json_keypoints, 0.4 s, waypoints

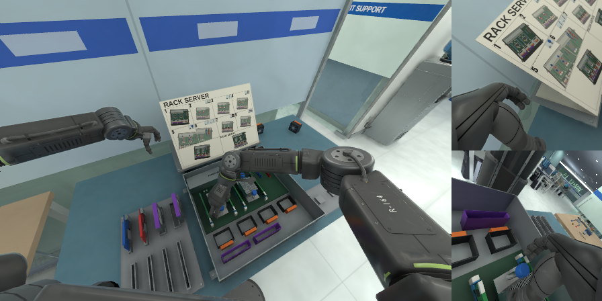R 374 44 75, 0 0 -100, -86 51 0, 60, tips 12 3 104, 20 75 105, 5 75 105, -8 34 55, -18 33 50. L 545 331 216, 0 0 -100, -100 -1 0, 58, tips 13 -4 105, 20 -75 105, 6 -74 105, -8 -34 56, -18 -33 50. Base. Camera 134 8 639, 69 6 -72, 8 -100 0
{"right": {"points": [374.0, 43.6, 194.9, 408.1, 23.0, 74.9, 339.5, 64.2, 75.0], "thumb": [12.5, 2.7, 104.3], "index": [20.0, 75.5, 105.4], "middle": [5.5, 75.2, 105.1], "ring": [-8.4, 34.1, 55.0], "little": [-18.1, 32.6, 49.8]}, "left": {"points": [544.9, 331.1, 336.4, 506.6, 330.6, 216.2, 584.2, 331.0, 216.6], "thumb": [12.6, -4.1, 104.6], "index": [20.1, -74.7, 105.4], "middle": [5.6, -74.0, 104.7], "ring": [-8.0, -33.6, 55.6], "little": [-18.2, -33.0, 49.8]}, "base": [0.0, 0.0, 0.000]}

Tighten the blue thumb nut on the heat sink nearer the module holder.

{"right": {"points": [347.5, 55.5, 194.4, 381.7, 34.5, 74.5, 313.4, 75.7, 74.4], "thumb": [12.5, 2.8, 104.4], "index": [19.9, 75.2, 105.3], "middle": [5.4, 75.2, 105.0], "ring": [-8.4, 34.2, 55.2], "little": [-17.2, 32.7, 49.2]}, "left": {"points": [545.1, 331.7, 336.1, 506.7, 331.2, 215.9, 584.6, 331.6, 216.2], "thumb": [12.7, -4.5, 104.6], "index": [20.1, -74.8, 105.4], "middle": [5.5, -74.2, 104.7], "ring": [-8.0, -33.6, 55.7], "little": [-18.1, -33.0, 49.9]}}
